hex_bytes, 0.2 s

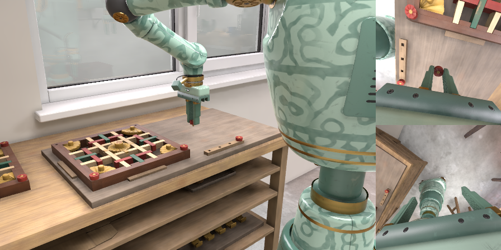R 539 133 1033, 0 100 0, 100 0 -2, 110. L 16 342 1035, 0 100 0, -63 0 78, 22. Base. Camera 438, 0 33 94, 100 1 0

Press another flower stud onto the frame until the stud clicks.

80080080080080080000094FA658058038097FDFFF800800800
